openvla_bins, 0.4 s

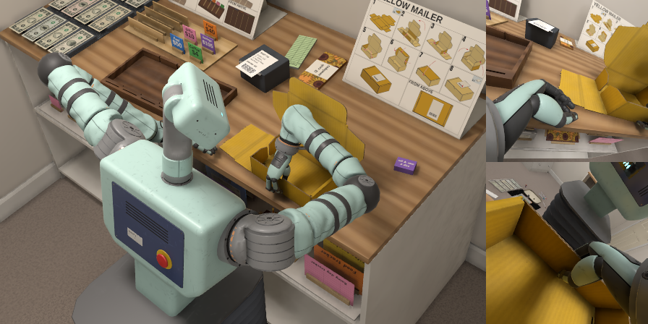R 102 71 1870, 13 65 75, -72 58 -38, 0, tips 14 36 103, 20 45 104, 4 46 104. L -89 -34 1964, 77 64 -8, -46 46 -76, 6, tips 13 -30 104, 17 -48 105, 4 -48 105. Base. Camera 2230, -8 -69 -72

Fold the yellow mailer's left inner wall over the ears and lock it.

129 129 129 126 116 116 0 128 128 128 128 128 128 128 128 128 128 128 128 128 128 128 19 128 128 128 128 128 128 128 128 128 128 128 128
